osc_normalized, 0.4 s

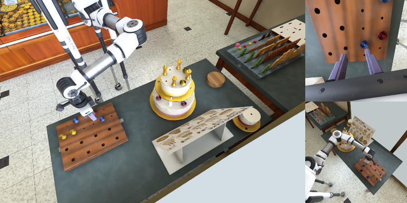R 631 -323 168, 0 2 -100, -99 12 0, 40. Base. Camera 1110 -323 825, -42 35 -84, 68 73 -3

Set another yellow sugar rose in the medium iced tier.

[-0.242, -0.479, -0.297, 0.000, 0.000, 0.000, 0.28, 0.000, 0.000, 0.000]
